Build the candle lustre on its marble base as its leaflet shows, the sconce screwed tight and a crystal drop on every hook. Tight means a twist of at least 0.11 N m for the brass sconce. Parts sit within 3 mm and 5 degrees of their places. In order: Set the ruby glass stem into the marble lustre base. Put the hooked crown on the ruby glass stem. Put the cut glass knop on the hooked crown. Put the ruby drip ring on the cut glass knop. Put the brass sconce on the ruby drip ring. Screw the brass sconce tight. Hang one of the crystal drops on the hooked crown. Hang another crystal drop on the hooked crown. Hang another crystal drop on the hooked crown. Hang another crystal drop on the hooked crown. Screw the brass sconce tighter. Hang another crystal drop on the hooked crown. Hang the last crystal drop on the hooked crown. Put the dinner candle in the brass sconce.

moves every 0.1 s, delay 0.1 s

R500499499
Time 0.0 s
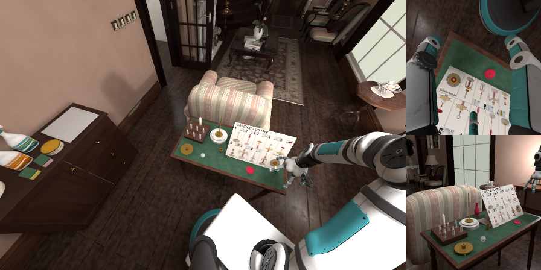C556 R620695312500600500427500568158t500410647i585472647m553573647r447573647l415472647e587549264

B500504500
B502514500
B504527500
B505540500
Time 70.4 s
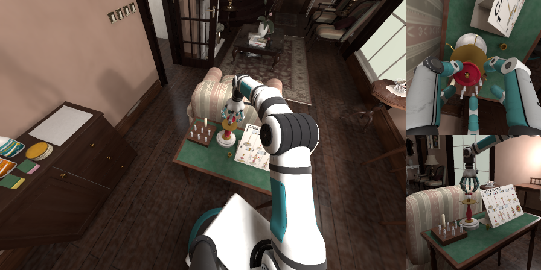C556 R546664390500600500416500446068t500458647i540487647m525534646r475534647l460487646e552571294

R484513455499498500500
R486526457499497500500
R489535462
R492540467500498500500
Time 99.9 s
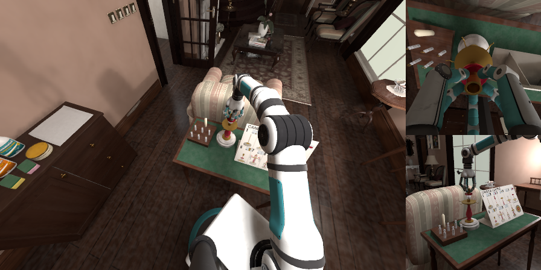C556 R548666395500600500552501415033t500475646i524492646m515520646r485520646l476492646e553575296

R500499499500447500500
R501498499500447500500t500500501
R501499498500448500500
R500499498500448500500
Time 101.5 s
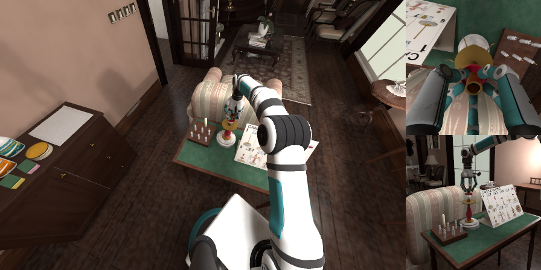C556 R548666395500600500445500584034t500475647i524492646m515520646r485520646l476492646e553575296

R500498498500447500500
R500498498500447500500
R500499498500448500500
R500499498500448500500
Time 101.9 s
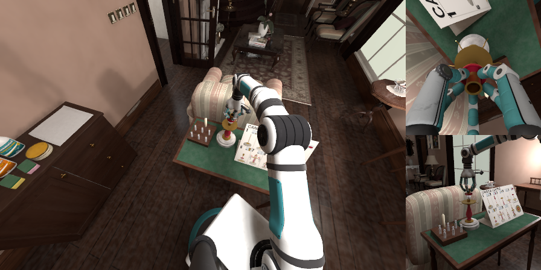C556 R548666395500600500402500520034t500475647i524492646m515520646r485520646l476492646e553575296

R500499498500447500500
R500498498500450500500
R500498498501463500500
R500499499501477500500
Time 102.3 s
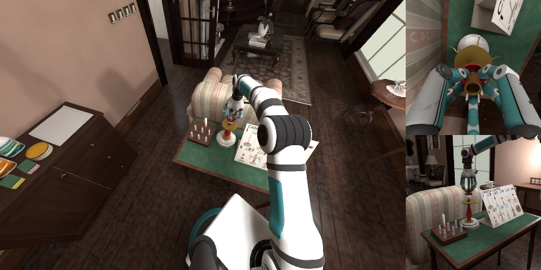C556 R548666395500600500416500445034t500475647i524492646m515520646r485520646l476492646e553575296

R500499498500490500500
hold
R500498498500500500500
hold
Rt500503500i498500500m499499500r501499500l501500500
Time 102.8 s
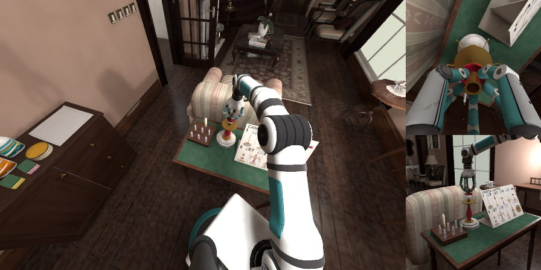C556 R548666395500600500430500429034t500475647i524492646m515520646r485520646l476492646e553575296

Rt500506500i495501500m497496500r503497500l504501500
hold
Rt500506500i495502500m497496500r503496500l504501500
Rt500500499i495502500m497496500r503496500l504501500
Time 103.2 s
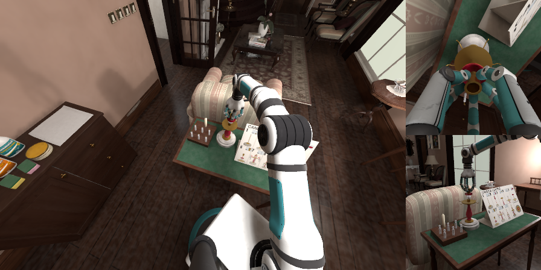C556 R548666395500600500430500429026t500479647i520493647m512517647r487518647l479493646e553575296

Ri495502500m500500499r500499500l504502500
R500500498t500505498i498501499m499498499r501498499l501501499
Rt500510497i493503496m495493496r505494496l507502496
Rt500513495i487504492m492488493r509489493l512504493
Rt500513494i485505491m490486492r510486491l515505492
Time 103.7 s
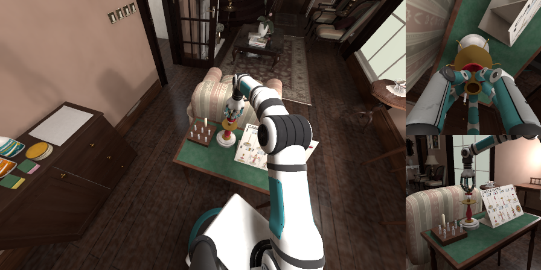C556 R548666395500600500430500429024t500481647i518494647m511516647r488517647l481494646e553575296

R500499498500502500500
R500499498500508500500i486504492m492487492
R500499498500518500500
R500499498500533500500
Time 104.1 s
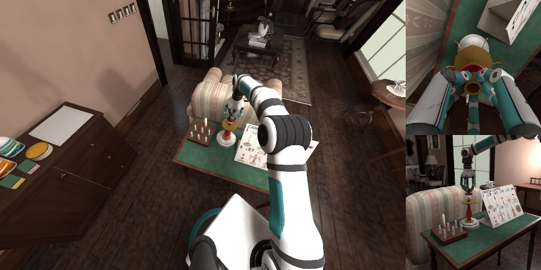C556 R548666395500600500423500436022t500481647i517494646m511516647r489516646l482494646e553575296

R500499498500546500500
R500499498500551500500
R500499499501552500500
R500499499501552500500
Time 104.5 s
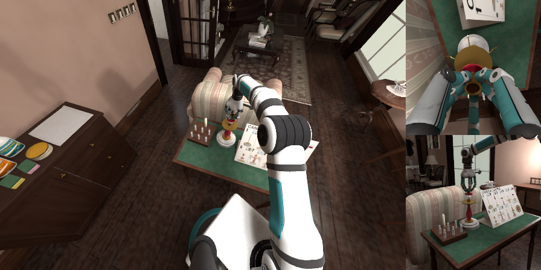C556 R548666395501600500400501498022t500481647i517494646m511516646r489517646l482495646e553575296

R500499499500552500500i486506492r507486492l513503493
R500499499500552501500
R500499499500552500500
R500499499500552500500
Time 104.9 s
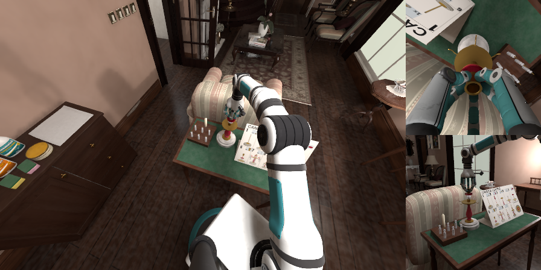C556 R548666395500600500428500569022t500481647i517494646m511516646r489516646l482494646e553575297

R500499499501552500500
R501499498501552500500
R501499498500552500500
R501499499500552500500
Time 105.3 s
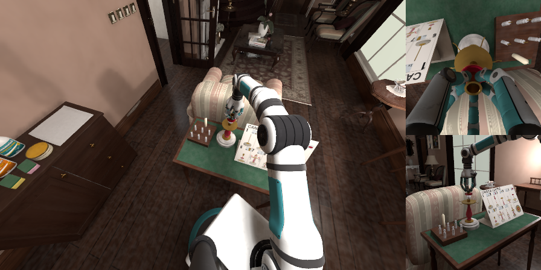C556 R548666395500600500498500600022t500481647i517494646m511516646r489516646l482494646e553575297

R501499498500552500500
R501499498501552500500
R501499498501552500500
R501498498500552500500
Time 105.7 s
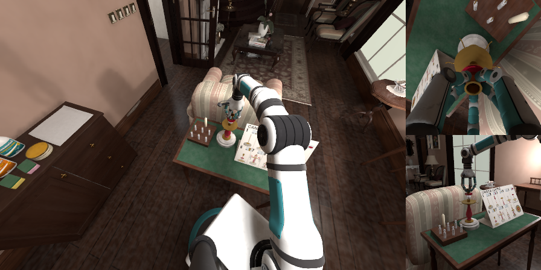C556 R548666395500600500569500572022t500481647i517494646m511516646r489516646l482494646e553575297

R501498498500552500500
R501499498500552500500m491487492r507485492
R501498498500552500500
R501498498500552500500
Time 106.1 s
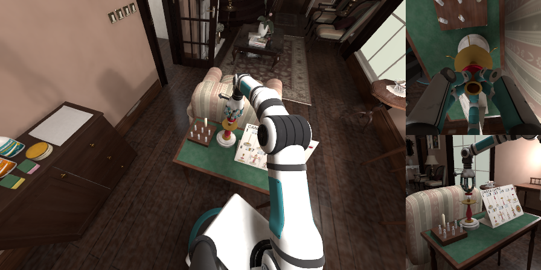C556 R548666395499600499600501493022t500481647i517493646m512515646r490517646l481495646e553575297

R500498498500552499500i487508492m490489492r505484492l514501493
R500498497500552499500
R500498498501552500500i488511492m488491493r503483492l515499493
R500498498501551500500
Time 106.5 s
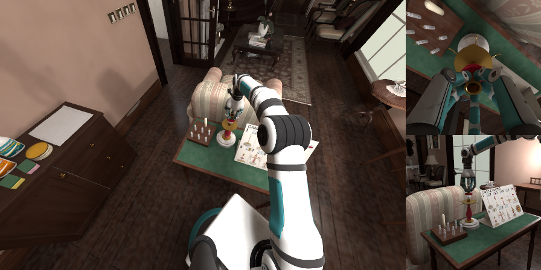C556 R548666395500600500573500432022t500481647i516491646m513513646r491518646l481497646e553575296

R500498498500540500500i489514492m487493493r501481492l516496493
R500498498500527500500i490516492m485494493r500481491l517493493
R501498498500514500500i490518491m482495492r504484491l516490493
R501498498500505500500
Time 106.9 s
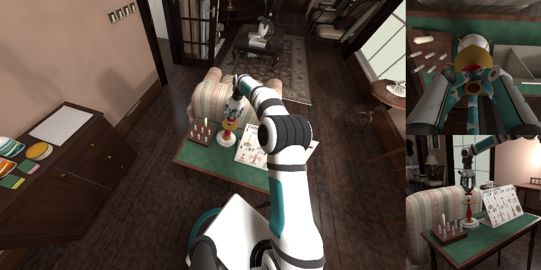C556 R548666395500600500531500405021t500482647i516489646m515512646r488515646l481498646e553575296

hold
Rm481496491
Rt500498499i499504499m497501499r499501500l501497499
Rt500496499i503499500m502502500r498502500l497499500
Rm502502500r498502500
R500499498t500496500i503500500m503502500r498502500l497499500
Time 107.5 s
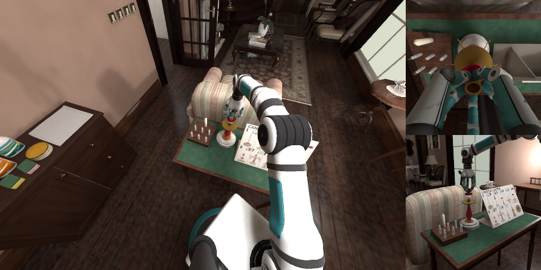C556 R548666395500600500529500404025t500480646i516489646m515514646r487516647l479498646e553575296

Rt500496500i503500500m502502500r498502500l497498500
Rt500494500i503500500m502502500r498503500
Rt500494501i503501500m500504500r499503500l497497500
Rt500495501i504502500m499505501r499503500l498497501
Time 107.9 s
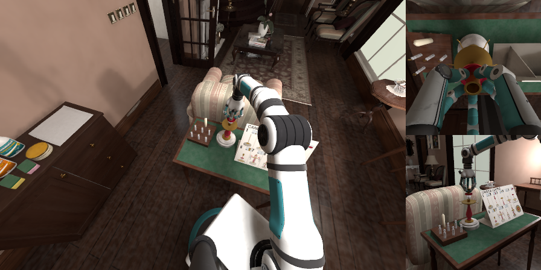C556 R548666395500600500529500404033t500474646i520488646m517516646r485519646l476496646e553575296

Ri504502500r499503500l499497501
Rt500499500i504502500r498503500
R500498498i504501500m499502500r498503500l501499500
Ri504500501l501499500
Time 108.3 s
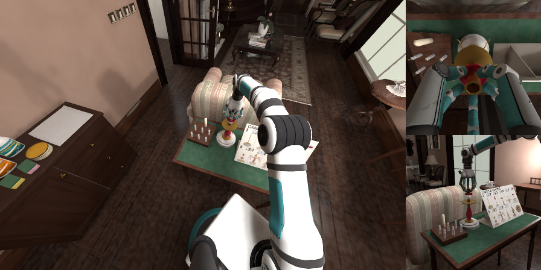C556 R548666395500600500529500404040t500470647i524491646m516520647r483522646l474493647e553575296

Ri504499501
R500498498
R500487498r500501500
R499475497501500501500
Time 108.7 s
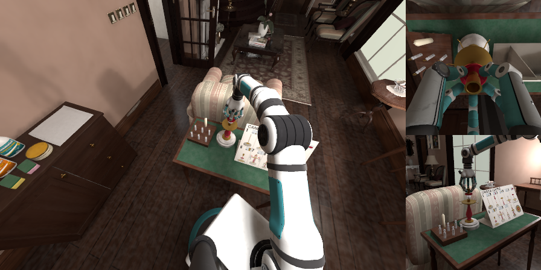C556 R548665395500600500529500404042t500470647i529490647m515522647r482524646l475492647e553575296

R494474493505500504500
R489481488508500508500
R484489487512501511500
R482496488515501511500
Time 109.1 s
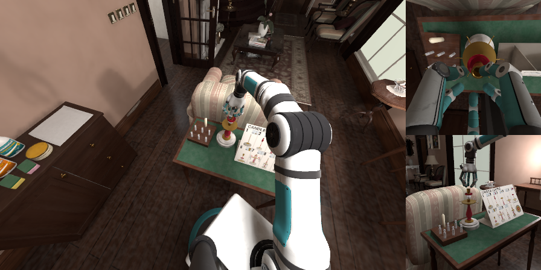C556 R544656392491599509528511405042t500470647i529490647m515522647r482525646l475492647e554566290

R480501488516501510500
R478503488517501509500
R477508486518501507500
R476514484519500505500
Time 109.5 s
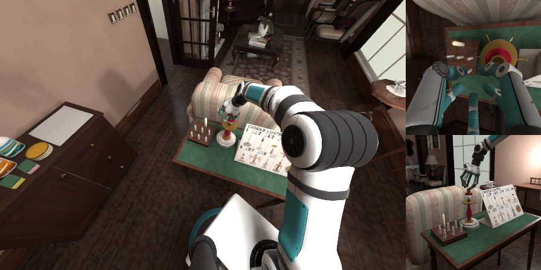C556 R534657389478592533523538410042t500470647i529490647m515522647r482525646l475492647e554553279

R478521482516500500500
R481526481513500496500
R481530483511500493500
R480535487510501490500
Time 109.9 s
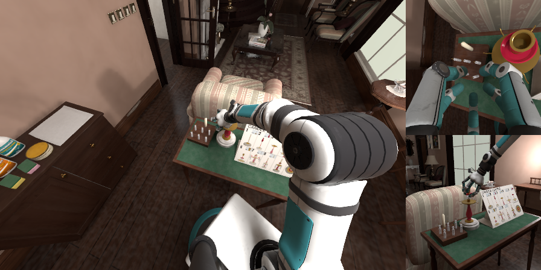C556 R525667382479583553524556421042t500470647i529490647m515522647r482525646l475492647e550548273

R477539491510503488500
R479537496508504487500
R482531501506505488500
R484529504505506488500
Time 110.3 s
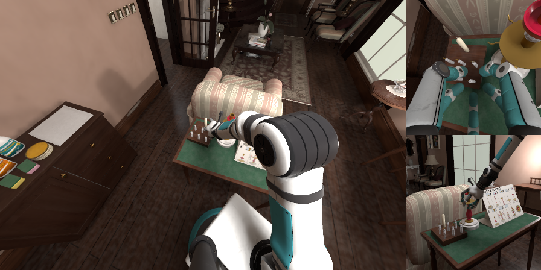C556 R517683380496577563531561427042t500470647i529490647m515522647r482525646l475492647e540554278

R481531507505509487500
R479532508505510486500
R481527507503510488500
R486519505502508491500
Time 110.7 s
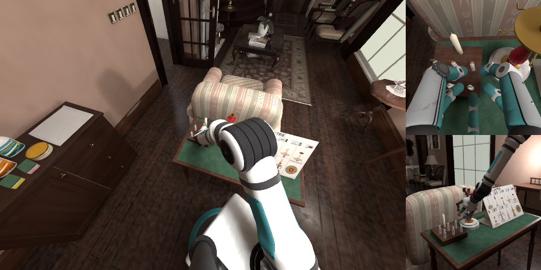C556 R510697383519572567534559427042t500470647i529490647m515522647r482525646l475492647e526568285

R493509502501505496500
R498502499
R500499499501500500500
R500499499
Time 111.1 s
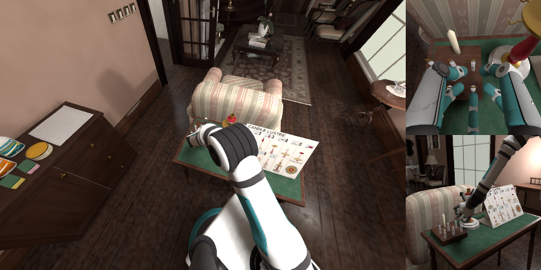C556 R507701384528570566532558425042t500470647i529490647m515522647r482525646l475492647e520576288

hold
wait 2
R501499500
R501500500
hold
